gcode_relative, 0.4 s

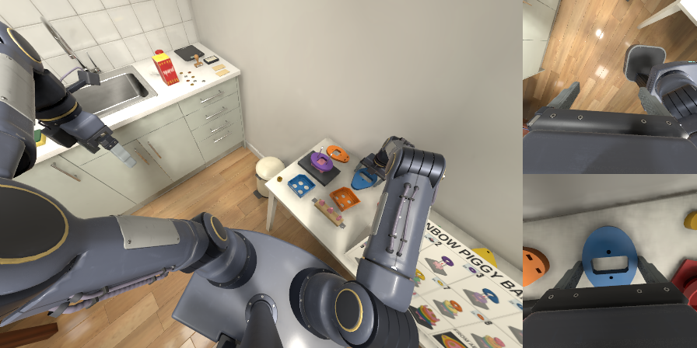R 639 -290 15, 0 0 -100, -52 -86 0, 99. L 150 469 411, 0 0 -100, 0 -100 0, 110. Base. Camera 37 26 749, 49 20 -85, 37 -93 0

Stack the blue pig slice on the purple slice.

T1 G91 G1 X-0.1 Y0.2 Z9.4 A0.0 B0.2 C0.1 S83.9
